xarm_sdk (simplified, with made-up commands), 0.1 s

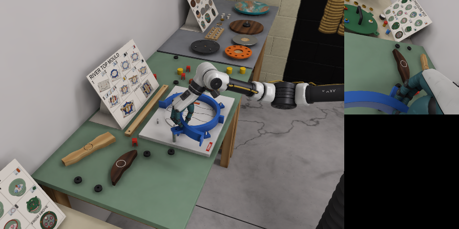R 515 -603 171, 1 0 -100, 100 -8 1, 10, tips 15 34 124, 24 58 125, 6 59 125, -10 43 55, -22 42 50. Base. Camera 996 241 970, -36 -70 -61, -89 46 -1
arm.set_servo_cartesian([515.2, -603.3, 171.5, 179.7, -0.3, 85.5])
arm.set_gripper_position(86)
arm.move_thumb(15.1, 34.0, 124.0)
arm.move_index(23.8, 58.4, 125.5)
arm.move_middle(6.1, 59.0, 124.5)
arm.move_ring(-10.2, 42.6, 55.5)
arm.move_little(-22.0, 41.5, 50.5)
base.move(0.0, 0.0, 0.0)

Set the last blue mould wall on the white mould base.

arm.set_servo_cartesian([515.2, -606.1, 170.0, 179.7, -0.5, 85.5])
arm.set_gripper_position(0)
arm.move_thumb(18.0, 55.8, 115.3)
arm.move_index(21.4, 45.5, 120.5)
arm.move_middle(5.3, 49.4, 119.9)
arm.move_ring(-10.6, 42.0, 55.7)
arm.move_little(-21.5, 41.5, 50.4)
base.move(0.1, -32.2, -0.1)
